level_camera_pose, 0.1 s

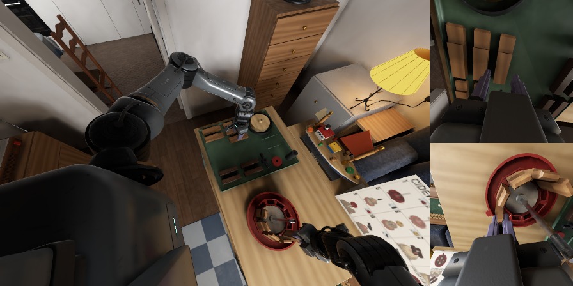R 323 654 -82, -1 100 0, -60 0 80, 11. L 136 756 431, 0 100 0, 34 0 -94, 47. Base. Camera 824, 0 90 44, 100 0 0
R581664230499600500440500580011 L534689358500600500534500406047 B500500500

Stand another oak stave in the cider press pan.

R581665229499600500440500580000 L534692358
